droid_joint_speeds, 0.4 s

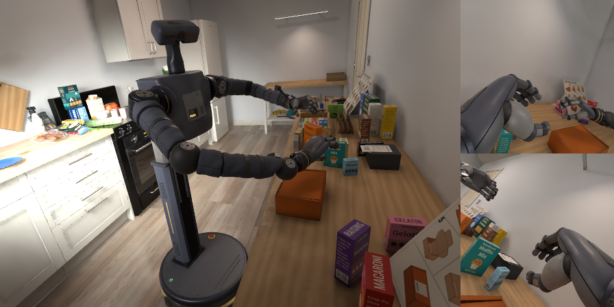R joints 68 25 -88 67 23 30 49, 658 54 1027, 34 78 -53, 21 49 85, 31, tips 14 24 124, 21 70 126, 4 70 125, -13 70 122, -28 72 109. L joints -8 80 -6 114 15 16 112, 513 272 1117, 31 -87 -37, -87 -11 -47, 44, tips 15 -17 124, 21 -76 125, 4 -76 125, -12 -77 121, -27 -79 109. Torso joints 744. Base. Camera 842 -834 1401, -52 77 -38, 85 52 -10

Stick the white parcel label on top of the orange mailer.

[0.01, -0.03, -0.01, -0.05, 0.00, 0.02, 0.02, 0.68, 0.000, 0.000, 0.000, 0.000, 0.000, 0.000, 0.000, 0.000, 0.000, 0.000, 0.000, 0.000, 0.000, 0.000, 0.000, 0.12, -0.01, -0.12, -0.03, -0.03, 0.01, 0.03, 0.54, 0.000, 0.000, 0.000, 0.000, 0.000, 0.000, 0.000, 0.000, 0.000, 0.000, 0.000, 0.000, 0.000, 0.000, 0.000, 0.000, 0.019, 0.000, 0.043]
